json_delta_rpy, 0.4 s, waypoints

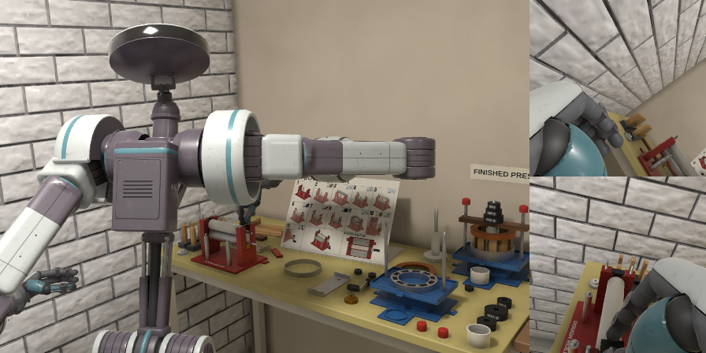R 498 -94 181, -23 25 -94, 65 76 4, 0, tips 25 42 154, 29 73 156, 8 50 80. L 136 370 82, 46 -89 -4, -89 -46 -3, 60, tips 21 -18 153, 30 -98 155, 6 -98 154. Base. Camera -1166 -510 675, 96 20 -20, 19 -98 -5

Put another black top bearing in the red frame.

{"right": {"position": {"x": -3.2, "y": -3.7, "z": -3.0}, "rotation": {"roll": 1.2, "pitch": -3.7, "yaw": -3.3}, "thumb": {"thumb_x": 1.3, "thumb_y": 14.5, "thumb_z": -4.5}, "index": {"index_x": -0.1, "index_y": -13.0, "index_z": -4.3}, "middle": {"middle_x": 0.0, "middle_y": -0.1, "middle_z": 0.0}}, "left": {"position": {"x": -0.5, "y": -0.2, "z": 0.2}, "thumb": {"thumb_x": 0.1, "thumb_y": -0.3, "thumb_z": 0.0}, "index": {"index_x": 0.0, "index_y": -0.2, "index_z": 0.0}, "middle": {"middle_x": 0.0, "middle_y": 0.1, "middle_z": 0.0}}, "base": {"forward": 0.1, "left": 0.1, "turn_left": 0.0}}
